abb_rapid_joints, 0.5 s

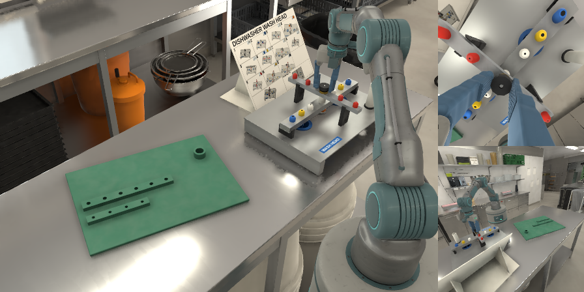R joints 24 49 64 0 67 -160, 667 -287 176, 0 0 -100, -70 -71 0, 35. Torso joints 278. Base. Camera -402 640 1041, 69 -32 -64, -42 -91 1
MoveAbsJ [24.3,49.4,63.6,0.1,67.0,-159.6], vmax, fine, tool0;
g_MoveTo 34.5;
Set_torso [277.6];
Set_base [0.0,0.0,0.0];

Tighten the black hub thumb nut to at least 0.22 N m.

MoveAbsJ [24.1,48.6,65.2,0.2,66.3,-141.2], vmax, fine, tool0;
g_MoveTo 0.0;
Set_base [0.0,0.1,0.0];
